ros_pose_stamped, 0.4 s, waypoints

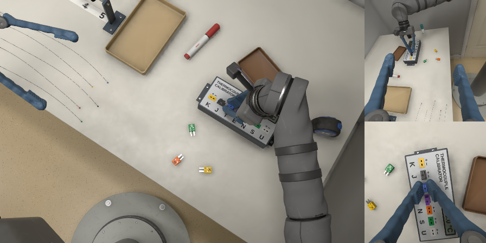R 566 59 61, -7 34 -94, 98 20 0, 7. L 310 311 332, 38 -78 -49, -91 -22 -36, 124. Camera 293 -29 963, 17 16 -97, 70 -72 0
right_pose: {position: {x: 0.5664, y: 0.0591, z: 0.0607}, orientation: {x: -0.625, y: -0.761, z: -0.110, w: 0.134}}
right_gripper: {position: 0.0069}
left_pose: {position: {x: 0.3100, y: 0.3106, z: 0.3320}, orientation: {x: 0.618, y: -0.602, z: 0.476, w: 0.170}}
left_gripper: {position: 0.1240}

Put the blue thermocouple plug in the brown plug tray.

right_pose: {position: {x: 0.5664, y: 0.0592, z: 0.0716}, orientation: {x: -0.625, y: -0.761, z: -0.110, w: 0.135}}
right_gripper: {position: 0.0005}
